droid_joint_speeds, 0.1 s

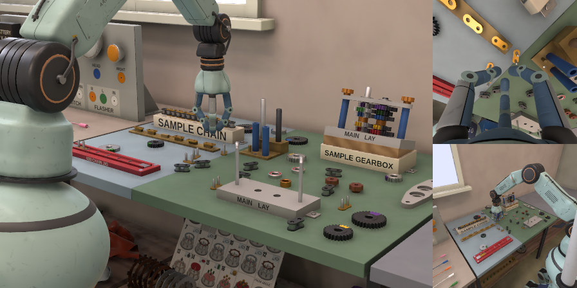R joints -10 40 81 -2 50 92, 557 104 76, 0 0 -100, 16 -99 0, 16, tips 0 -16 146, 14 8 146, -14 8 147. Torso joints 258. Base. Camera -628 -909 480, 73 62 -28, 64 -77 -1

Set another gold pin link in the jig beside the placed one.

[0.10, 0.15, -0.08, 0.01, -0.11, -0.03, 0.89, 0.000, 0.000, 0.000, 0.000, 0.000, 0.000, 0.000, 0.000, 0.000, 0.000, 0.000, 0.000, 0.00]
